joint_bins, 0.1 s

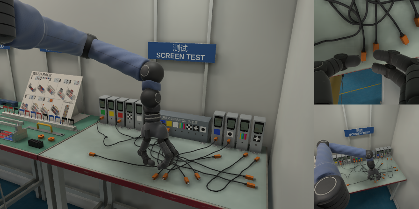R joints 80 13 111 127 67 -14 -96, 197 -695 43, -22 -8 -97, -63 -75 21, 22, tips 0 -23 159, 15 21 160, -15 22 160. Torso joints 766. Base. Camera -601 -589 543, 95 -12 -30, -12 -99 2

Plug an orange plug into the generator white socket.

127 128 129 127 128 127 129 38 128 128 128 128 128 128 128 128 128 128 128 128 128
